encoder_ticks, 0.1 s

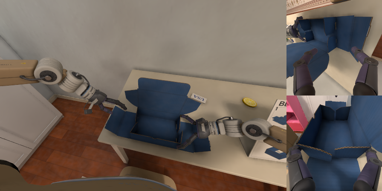R joints 58 44 -89 86 -29 29 128, 391 -102 834, -2 88 -47, 100 2 0, 126, tips 0 -89 136, 0 87 138. L joints 98 62 -113 114 -39 14 56, 387 219 914, 9 -61 -79, -1 79 -61, 93, tips 0 55 146, 0 -55 147. Torso joints 503. Base. Camera 120 18 1371, 65 15 -75, 22 -98 0
2705,2548,1040,3024,1720,2383,3500,126,0,-89,136,0,87,138,3161,2756,758,3343,1606,2212,2681,93,0,55,146,0,-55,147,503,0,0,2048

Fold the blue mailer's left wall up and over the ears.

2704,2548,1040,3023,1721,2382,3499,126,0,-82,140,0,76,143,3169,2805,750,3304,1579,2268,2611,93,0,55,146,0,-54,146,503,0,0,2048
